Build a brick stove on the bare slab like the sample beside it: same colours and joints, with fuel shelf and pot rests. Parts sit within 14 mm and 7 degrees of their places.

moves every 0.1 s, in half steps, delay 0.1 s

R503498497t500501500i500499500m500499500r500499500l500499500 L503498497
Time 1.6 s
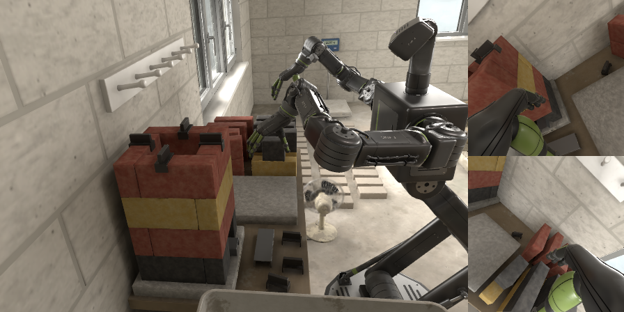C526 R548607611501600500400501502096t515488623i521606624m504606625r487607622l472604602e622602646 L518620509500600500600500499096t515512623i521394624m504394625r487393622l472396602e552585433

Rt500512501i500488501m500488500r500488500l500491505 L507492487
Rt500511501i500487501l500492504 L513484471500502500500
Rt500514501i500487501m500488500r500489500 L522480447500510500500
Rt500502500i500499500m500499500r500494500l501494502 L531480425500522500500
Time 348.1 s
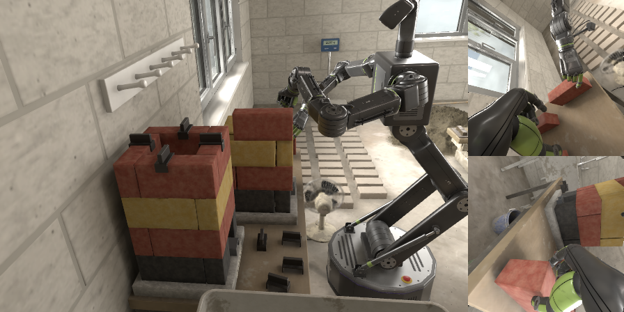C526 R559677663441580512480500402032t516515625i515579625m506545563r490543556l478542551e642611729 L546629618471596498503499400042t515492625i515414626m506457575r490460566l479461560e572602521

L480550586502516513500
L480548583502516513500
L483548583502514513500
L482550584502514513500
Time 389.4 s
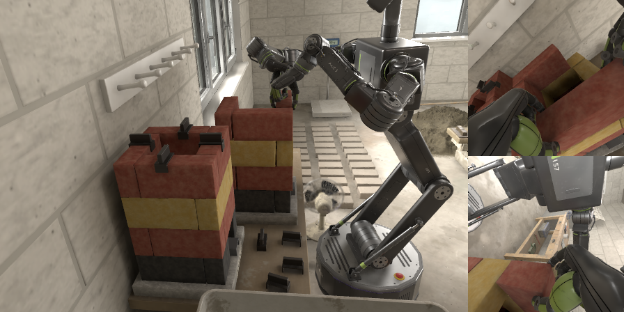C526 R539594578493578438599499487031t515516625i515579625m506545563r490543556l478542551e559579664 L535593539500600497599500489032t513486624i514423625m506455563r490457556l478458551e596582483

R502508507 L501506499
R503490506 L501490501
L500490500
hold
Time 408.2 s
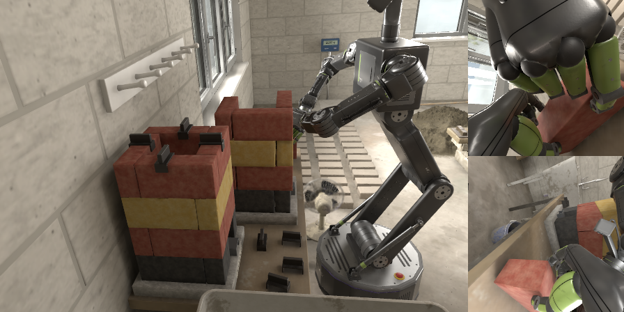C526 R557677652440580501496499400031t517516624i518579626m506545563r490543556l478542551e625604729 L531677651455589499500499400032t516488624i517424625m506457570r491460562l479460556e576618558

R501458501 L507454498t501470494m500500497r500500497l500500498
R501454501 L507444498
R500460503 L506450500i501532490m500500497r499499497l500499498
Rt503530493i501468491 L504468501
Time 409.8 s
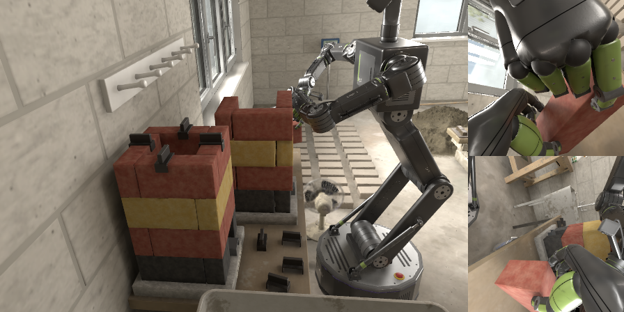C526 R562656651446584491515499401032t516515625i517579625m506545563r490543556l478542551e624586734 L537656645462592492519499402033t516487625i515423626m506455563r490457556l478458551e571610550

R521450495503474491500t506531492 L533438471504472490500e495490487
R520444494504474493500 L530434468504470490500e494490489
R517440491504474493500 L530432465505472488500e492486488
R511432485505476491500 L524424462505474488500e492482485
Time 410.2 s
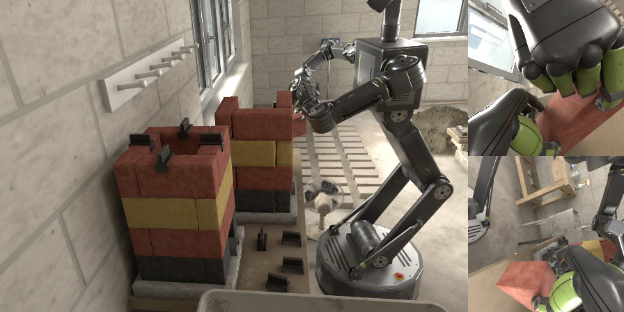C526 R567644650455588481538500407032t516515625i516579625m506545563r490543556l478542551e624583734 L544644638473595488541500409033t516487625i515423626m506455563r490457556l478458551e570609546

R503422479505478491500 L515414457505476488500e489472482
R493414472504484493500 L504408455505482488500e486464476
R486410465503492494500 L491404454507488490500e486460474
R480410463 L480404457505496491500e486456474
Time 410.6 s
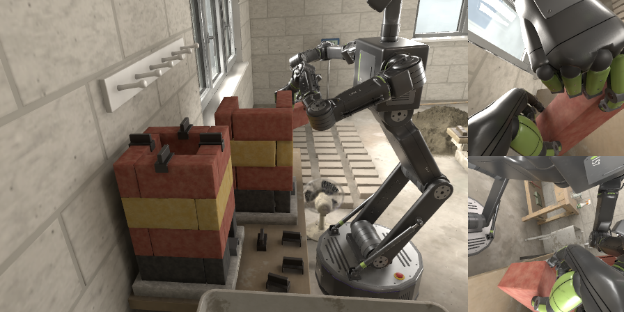C526 R567628644464590477552499415032t515515625i516579625m506545563r490543556l478542551e617585732 L546627629483598489555500416033t517487625i515423626m506455563r490457556l478458551e568604542

R473412461501504499500 L472404460504502493500t499470493e486452476
R469412460501510499500 L463406463504506493500e488452478
R465414459500516500500 L456408465503512494500e489452482
R460416458499520501500 L451408465503516497500e491452489
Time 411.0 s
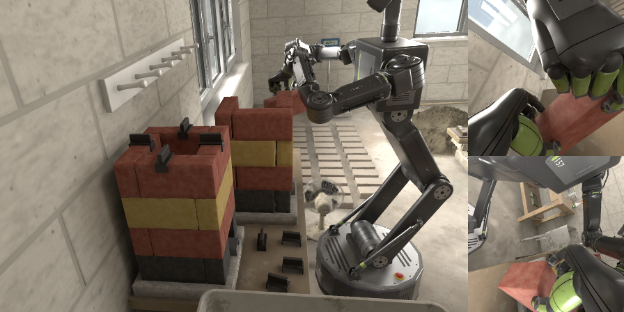C526 R560610635464591479550500414032t515515625i516579625m506545563r490543556l478542551e602586726 L539609621489599492553499415033t516487625i515423626m506455563r490457556l478458551e566595536

R459418456500522503500 L446412467503518497500e493454493
R456420453499522504500 L444416467501518499500e493450499
R453424454497524503500 L441418467500520500500e492444509
R447428454499526501500 L437422468501522501500e493444513
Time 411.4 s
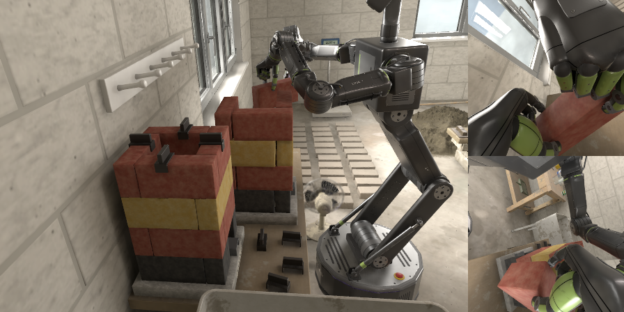C526 R549593625459590483538499407032t515515625i516579625m506545563r490543556l478542551e587581717 L527593614490599495540499409033t516487625i515423626m506455563r490457556l478458551e564585534

R443434453500526503500 L432430470500522503500
R439446451500526503500e453458445 L428444469499522507500e495464520
R433460451499528501500e458462445 L424458470498524511500e498450534
R430480452500528500500 L424478470496524513500
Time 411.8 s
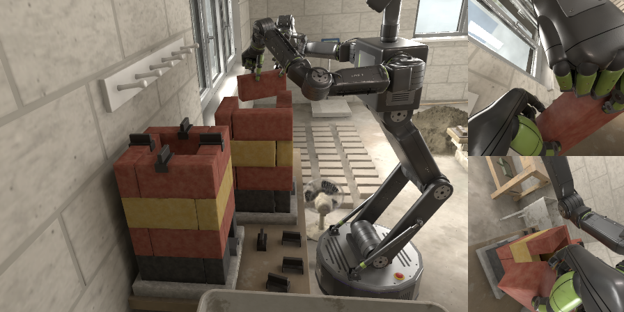C526 R535582615456589491521500402032t515515625i515579625m506545563r490543556l478542551e575573705 L512581608487599497524500403033t516487625i515423626m506455563r490457556l478458551e563575538

R433500451500528500500 L430496470496524516500
R446504444500528500500 L443506464498524517500
R464504433500526500500 L463504452501524514500
R487498420499526501500 L485496437499522510500
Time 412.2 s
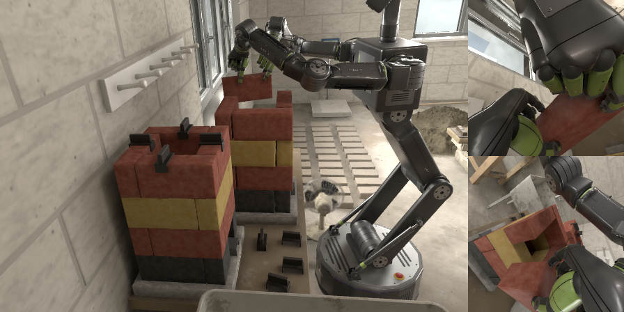C526 R521583605455590499502500400032t515515625i515578625m506545563r490543556l478542551e567569693 L497582602477597498505500400033t516487625i515423626m506455563r490457556l478458551e563568544

R507492408499526501500 L503492423500520506500
R517496409499524501500 L516496424500518503500
R520508420500520503500 L519508433500516503500
R516520444500514503500e490494452 L514518453499512501500
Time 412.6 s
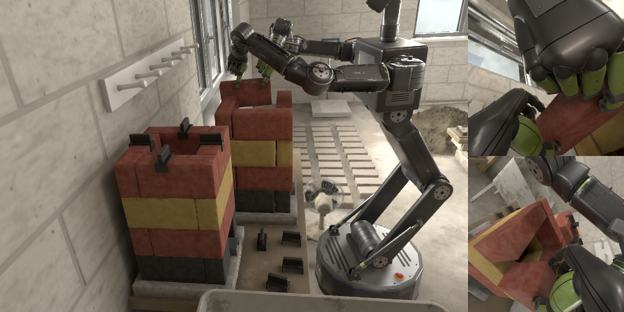C526 R521584586455589506486500401032t515515625i515579625m506545563r490543556l478542551e562565677 L497583588474596503489500401033t516487625i515423626m506455563r490457556l478458551e563570537

R512524473500508500500 L508522477500506500500
R508518494499506499500 L504516496500502500500
R506506503 L503504503t498470493
Li504533490
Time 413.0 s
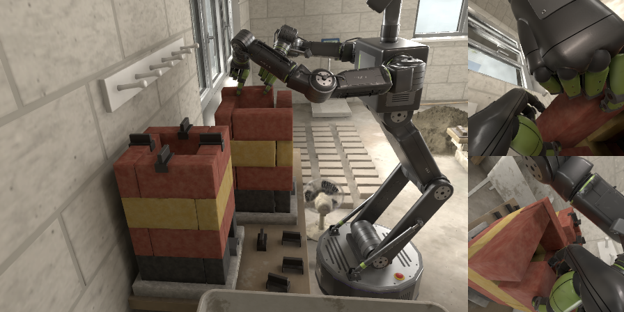C526 R522589580455589509481500402032t515515625i515579625m506545563r490543556l478542551e560566671 L498587582474596504484500401033t516487624i515424626m506455563r490457556l478458551e564574532

hold
hold
R506496503 L504496498
R510498501 L507498496
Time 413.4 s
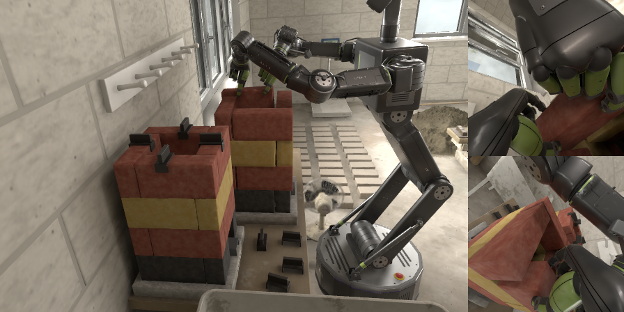C526 R522589580455589508481500402032t516515625i515579625m506545563r490543556l478542551e560566671 L498588583474597504485500401033t517487624i518423626m506455563r490457556l478458551e564575532

R511502500 L508500494
R511502500 L508500494499500501500
R511502500 L508502494
R510502501 L508500497
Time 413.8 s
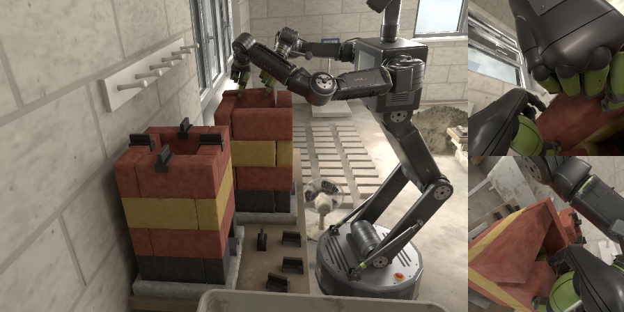C526 R523591579455589508481500402032t516515625i515579625m506545563r490543556l478542551e560567671 L498590582474596503485499401033t517487624i518423626m506455563r490457556l478458551e564577530

R510502501 L508500497
R510502501 L508500497
R510502501499502501500 L508500497
R510502501 L508502497
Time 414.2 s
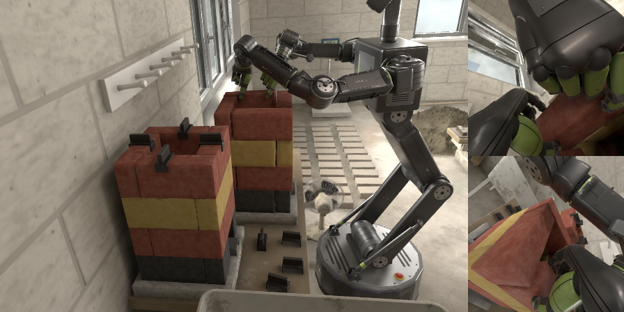C526 R524593578455589508481500402032t516515625i515579625m506545563r490543556l478542551e560568670 L500591582474596504485499401033t517487624i518423626m506455563r490457556l478458551e565579529

R509502503 L507504498
R506504503 L504506498
R503498503500500500500 L504490501
R502494504500502500500 L501488501
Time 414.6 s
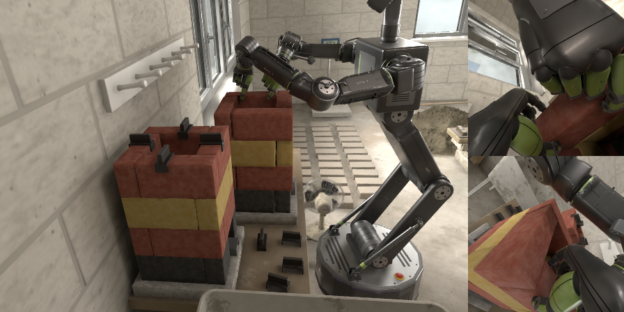C526 R525594578454588508481499402032t515515625i515579625m506545563r490543556l478542551e560569671 L500592581473596504485500401033t517487624i517423626m506455563r490457556l478458551e565580527

hold
L504490501t499471494i501532490
hold
hold
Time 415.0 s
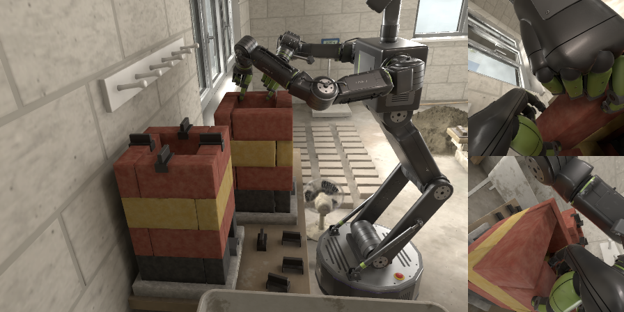C526 R524594578454588508481499402032t516515625i515579625m506545563r490543556l478542551e560569671 L500592581474596503485499401033t517487624i516423626m506455563r490457556l478458551e565580528

L504498501t500473495i504530492
L501498501t500488499i502514498
R506494503499504499500 Lt501500500i500499500
Lt499502500i499497500
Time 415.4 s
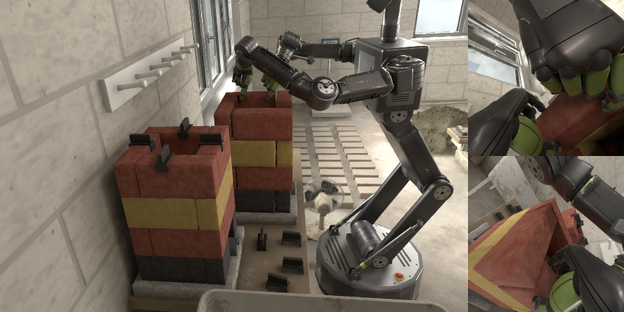C526 R524594578454588508481499402032t515515625i515579625m506545563r490543556l478542551e560569671 L500592581473596504484499401034t517488625i516423626m506455563r490457556l478458551e565580528

Lt499504500i499495500
R504494504500502500500 Lt498508499i500490499m500501504r500501502l500501501
Lt499506499m500502507r500502506l501502505
Lt499502500i500495500m500502507r500501504l500501503
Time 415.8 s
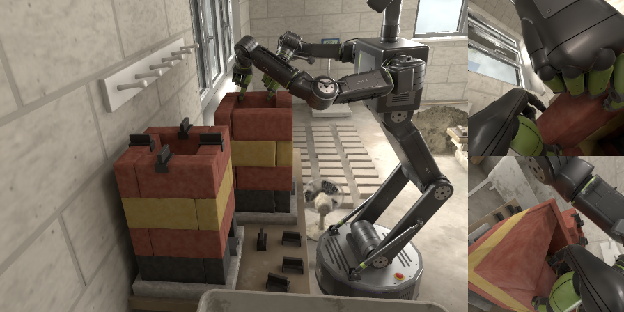C526 R525594578454589508481499402032t515515625i516579625m506545563r490543556l478542551e560569671 L500592581473596504485499401043t516494624i515415625m506455565r490457557l478458552e565579528

Lm500500506r500502506l501502505
L504490504i500501500m500500505r500501505l500501504
L504478504t500499500
L503464503
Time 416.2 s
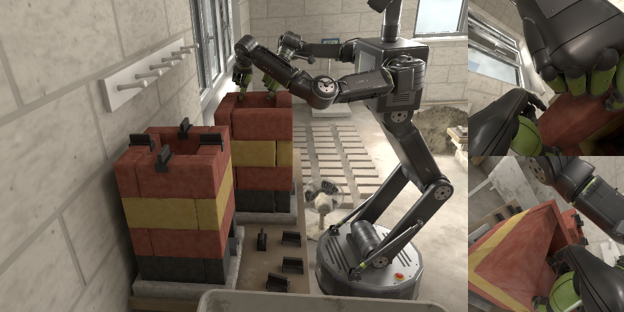C526 R525594578454589508481499402032t516515625i516579625m506545563r490543556l478542551e560569670 L500591581474596503485499401044t515494624i515413625m506457573r490460564l478461558e565579528

L503454503r500500501l501500501
L503456503
L504466504
L503480503l500500501
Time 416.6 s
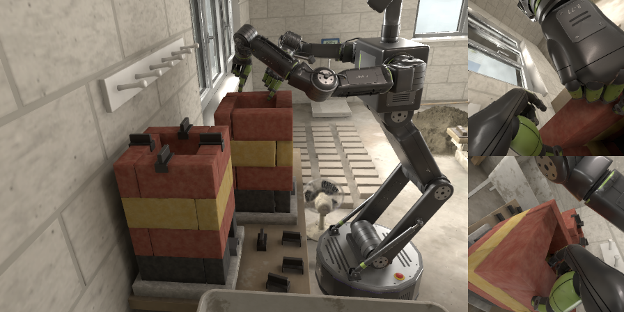C526 R525594578454589508481499402032t516515625i516579625m506545563r490543556l478542551e560569670 L500582581474596503485499401044t516494624i515413625m506457574r490460566l479461559e564573531

R499496507
L503498503
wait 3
L504498504
L504498507
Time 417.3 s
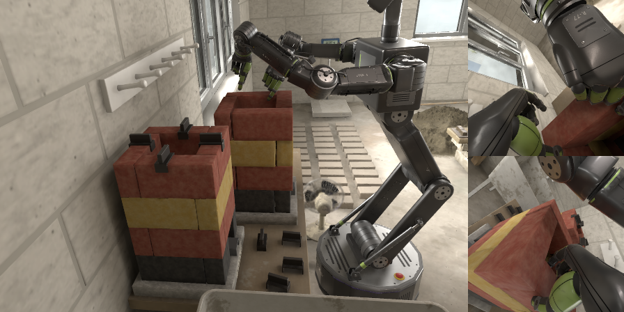C526 R525594578454589508481499402032t516515625i516579625m506545563r490543556l478542551e560569670 L500581581474596503485499401044t516494624i515413625m506457574r490460566l479461560e564571531

L504498507
hold
hold
L504496504
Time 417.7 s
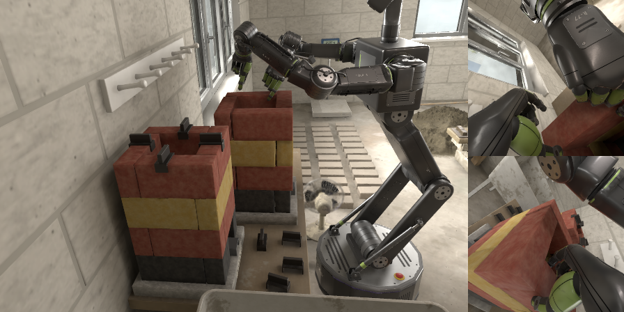C526 R525594578454589508481499402032t516515625i516579625m506545563r490543556l478542551e560569670 L500581582474596503485499401044t516494624i515413625m506457574r490460566l479461560e564572532

Li500498500m500500502
Lt499505501i502493501m499498516
Lt499512500i505488501m498484537
Lt500516499i506488500m499452547
L503498503t500513498i506489498m501442534
Li504493498m502459513
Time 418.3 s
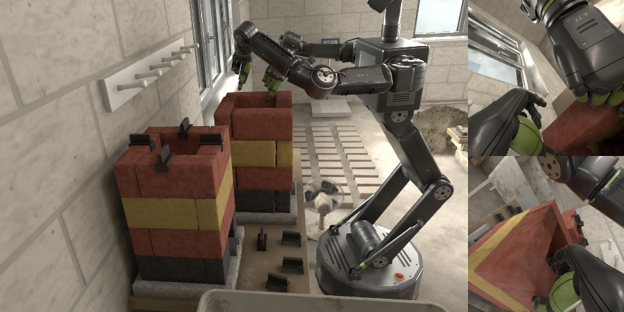C526 R525594578454589508481499402032t516515625i516579625m506545563r490543556l478542551e560569670 L500581582474596503485499401060t515502625i518403626m505450602r490460566l479461560e564571532

Lt500503499m501478501
Lm500491500
Lm500494500
hold
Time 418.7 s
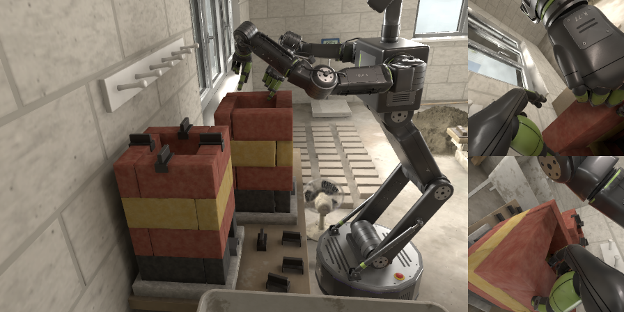C526 R525594578454589508481499402032t516515625i516579625m506545563r490543556l478542551e560569670 L500581582474596503485499401096t515512623i523394624m506396626r490460566l479461560e564571532

hold
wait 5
R503498503500500500500
hold
hold
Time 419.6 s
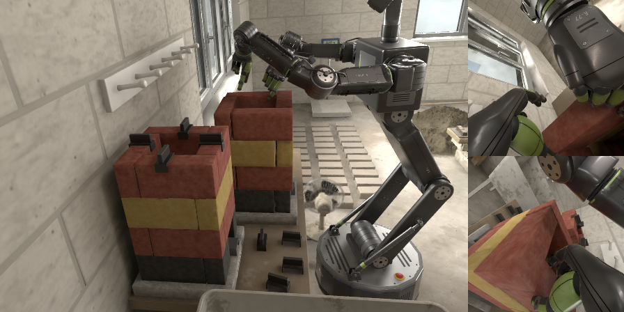C526 R525594577454589508482499402032t516515625i516579625m506545563r490543556l478542551e560569670 L500581582474596503485499401096t515512623i523394624m506394625r490460566l479461560e564571532

hold
R503498503500500500500
hold
hold
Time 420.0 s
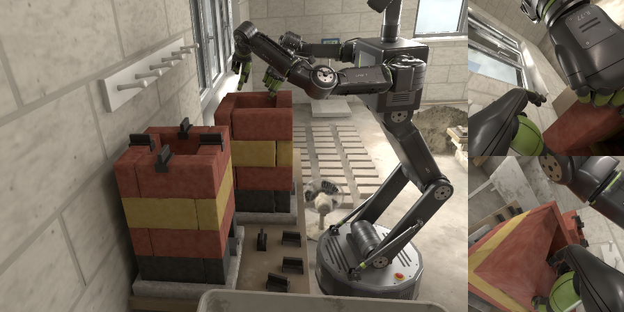C526 R525594577454588507483500401032t516515625i515579625m506545563r490543556l478542551e560569670 L500581582474596503485499401096t515512623i523394624m506394625r490460566l479461560e564571531

hold
hold
R503498503500500500500
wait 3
Rt503519497i502481497 Lt500485501i500513501m500509500
Rt500503500i500497500 Lt500483501i500516501m500512500
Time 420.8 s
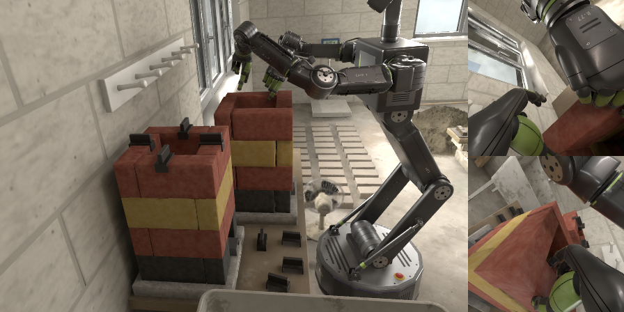C526 R525594577454589507484500401032t516515625i515579625m506545563r490543556l478542551e560569670 L500581582474596503485499401096t515512623i523394624m506394625r490460566l479461560e564571532

Rt500498500i500502500 Lt500485501i500514501m500512500
Rt500496500i500503500 Lt500487500i500512500m500512500
Rt501491500i500507500m500499502r500499501l500499501 Lt500486500i500512500m500512500
Rt500491500i500509500m500499506r500499502 Lt500487500i500511500m500512500
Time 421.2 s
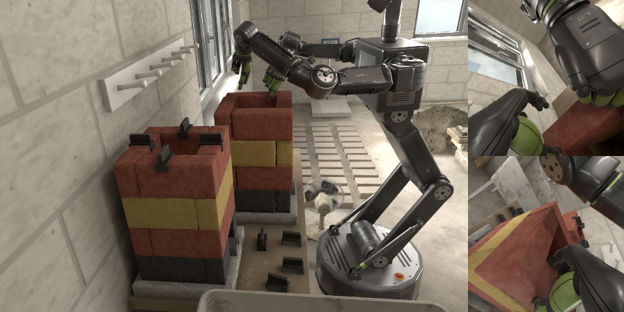C526 R525594577454589507484500401036t515513625i515582625m506545563r490543556l478542551e560569670 L500581582474596503485499401069t515494624i523412626m506408625r490460566l479461560e564571532

Rt500495500i500506500r500498506l501498505 Lt500489500i500512500m500512500
Rt499499500i500501500m500500506r500499504l501499504 Lt500491500i500511500m500512500
Ri500498500m500500506r500497505 Lt500498500i500505500m500511500
Rt500501500r500498503l501499503 Lt500498500i500503500m500505500
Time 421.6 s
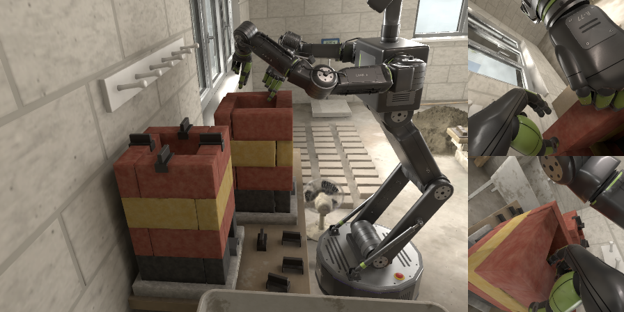C526 R525594577454589507483500401046t516505625i515589625m506544569r490541560l478540555e560569670 L500581582474596503485499401039t515479624i523427626m506423626r490460566l479461560e564571532

Rt500501500m500500503r500499503 Lt500501500m500501500
Ri500499500m500500502l500499503 Lt500494499i500505499m500502499r500500499l500500499
Rr500501502l500500502 Lt500499500i500501500m500501500r500500501l501500500
Lt500494499i500503499m500504499r500500499l500500499
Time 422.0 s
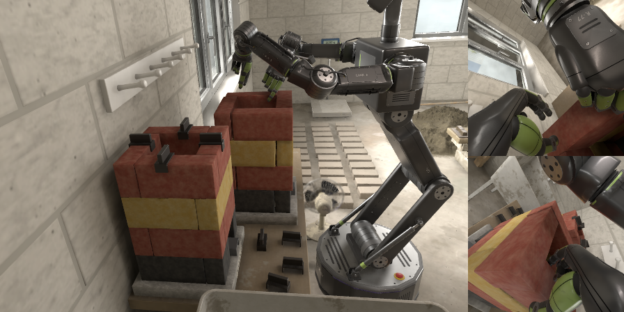C526 R525594577454589507483500401044t515506625i515587625m506544574r490539564l479539558e560569670 L500581582474596503485499401032t515477624i523431625m506429625r490460566l479461560e564571532

R501490501500502500500 Lt500500501i500499500m500501500r500500501l500500501
R499468507499508499500r500500501 Li500499500
R504450520
R513446542 Lt500501500
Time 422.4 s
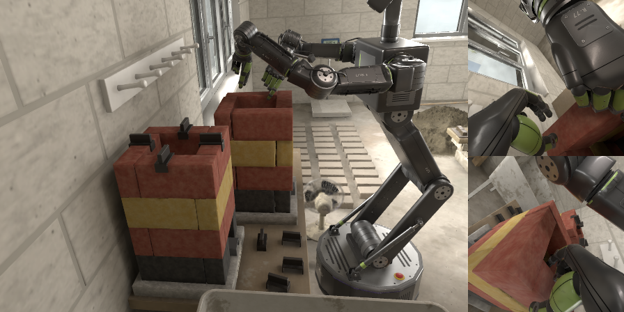C526 R525592578455589508481499402044t515506625i515587625m506544574r490540566l479539559e560567670 L500581582474596503485499401028t515475625i523432625m506431625r490460566l478461560e564571532

R522446561500502497500
R528448581498506493500 Ll500500499
R532452592500510489500
R532456595498512485500
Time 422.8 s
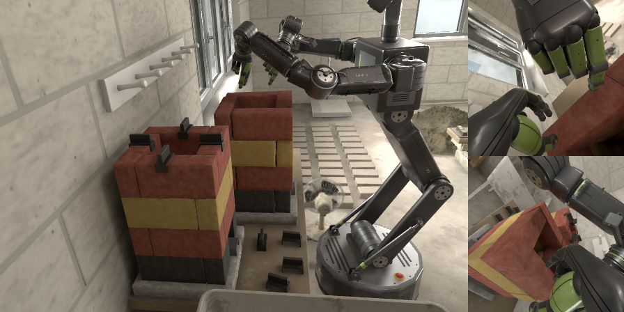C526 R529580590457590508478499403044t515506625i515587625m506544574r490540566l479539559e563563679 L500581582474596503485499401029t515476625i523431625m506431625r490460566l478461560e564571532

R533460594497514483500e532486568
R533466596497514483500e538490571
R533474599497514483500e542498572
R535486601497514483500
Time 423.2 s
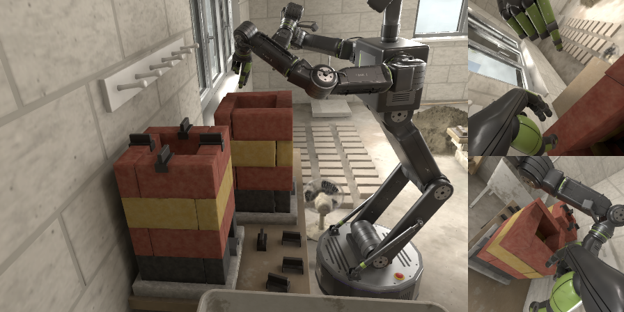C526 R536572611469595510468499405044t515506625i515587625m506544574r490540566l479539559e570560695 L500581582474596503485499401029t515476625i523431625m506431625r490460566l478461559e564571532

R535494601495514485500
R536504602494514483500
R535510601494514483500
R533518599495512485500
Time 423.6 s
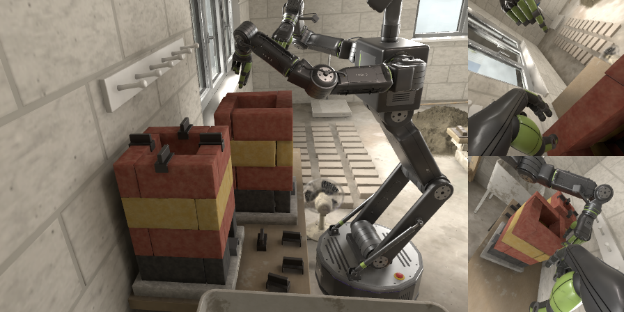C526 R544571633481598508458499409044t515506625i515587625m506544574r490540566l479539559e582564712 L500581582474596503485499401029t515476625i523431625m506431625r490460566l478461559e564571532

R533524596495512485500
R532530595494514483500
R533532591495512485500
R533534588495510487500
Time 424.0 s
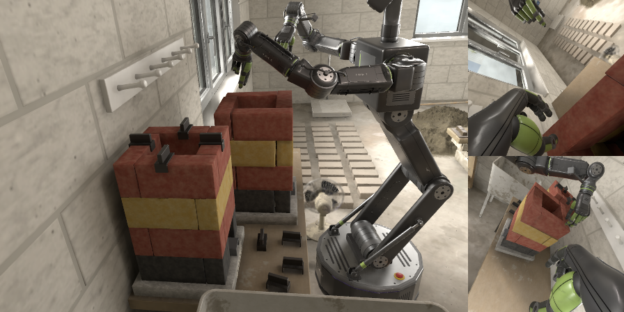C526 R551576655494600503449500414044t515506625i515587625m506544574r490540566l479539559e600570726 L500581582474596503485499401029t515476625i523431625m506431625r490460566l478461559e564571532

R528530578497508492500 L508494494
R522522559498504496500 L521486484
R515514536 L537480469
R508504512 L556480451
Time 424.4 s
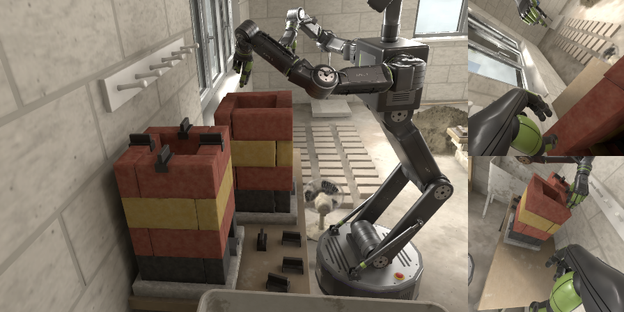C526 R558583673500600500444500417044t515506625i515587625m506544574r490540566l479539559e619573733 L502579581474596503485499401029t515476625i523431625m506431625r490460566l478461559e564572530

L571480438500498497500
L578482433500496494500
L581484436501494493500e534510422
R503498500 L583490438501494493500e542502416
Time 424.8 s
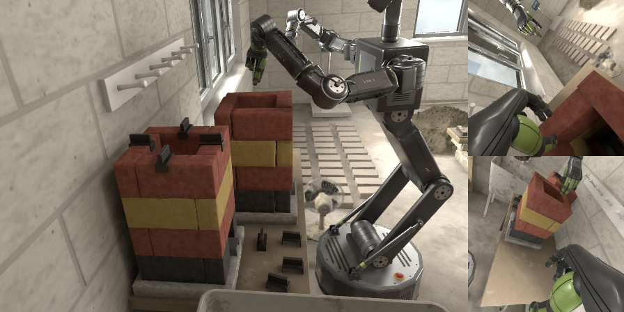C526 R558584674501600500444501417044t515506625i515587625m506544574r490540566l479539559e621573734 L516576569474597502486499401029t515476625i523431625m506431625r490460566l478461559e569577516

L583496435500494492500e552500415
L584506433500494492500e559510419
L581516433500494492500e558516429
Re496504499 L578524436500494492500
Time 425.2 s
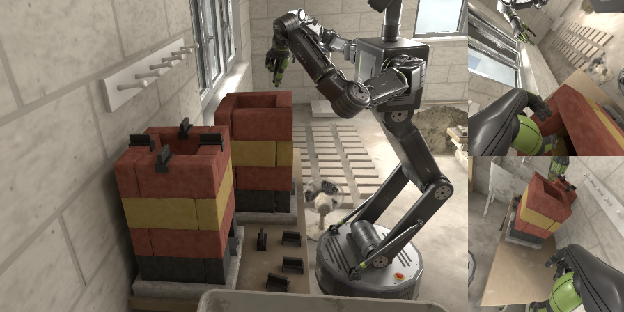C526 R558584675501600500444501417044t515506625i515587625m506544574r490540566l479539559e622573734 L532575557478598501491499400029t515476625i523431625m506431625r490460566l478461559e580579497

L577536438501494490500
L576536439501494493500
L571548441501494493500
L569552444500494492500
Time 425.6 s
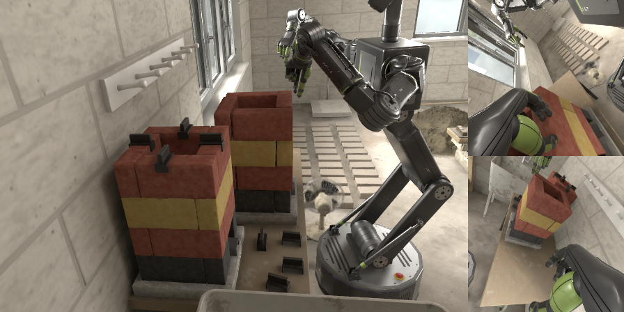C526 R558584675501600500444501417044t515506625i515587625m506544574r490540566l479539559e621573734 L551583542484599500496499400029t515476625i523431625m506431625r490460566l478461559e596584482

L566558447500494492500
L562566451501494493500
L556572454501494493500
L548580460500494494500
